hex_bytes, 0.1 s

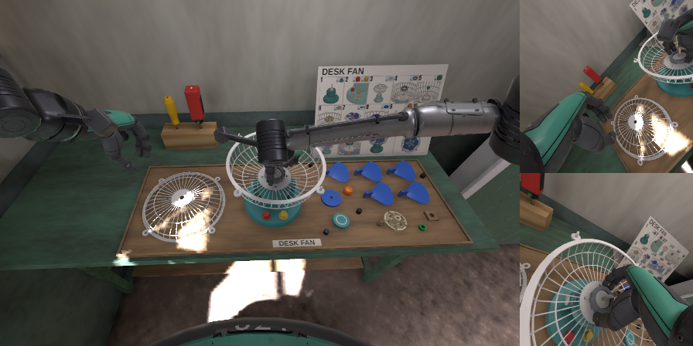R 39 447 382, 0 100 1, 32 -1 95, 52, tips 16 13 125, 24 80 125, 6 80 125, -9 40 58, -21 39 53. L -254 337 323, 0 100 0, -22 0 -98, 23, tips 15 -28 124, 24 -66 125, 7 -65 126, -10 -40 66, -21 -39 60. Base. Head 0 49. Camera 1428, 0 77 64, 100 0 0

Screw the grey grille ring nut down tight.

7F97FF80381681055A66D7FE7F0800800800800800800800800800800800800800800800800800800800C42800800800800800800800800800800800800800800800800800800800800
